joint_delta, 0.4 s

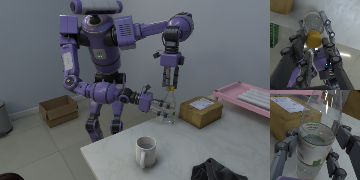R joints 78 1 -65 72 -125 11 -14, 452 483 93, 12 98 -17, 99 -12 0, 56. L joints -40 102 67 107 -78 84 -87, 447 465 219, 0 0 -100, 96 -29 0, 29. Torso joints 387. Camera 1305 401 569, -91 -11 -41, -12 99 0

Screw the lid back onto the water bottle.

R501500500501501501500496 L489488510505498501175492 T499
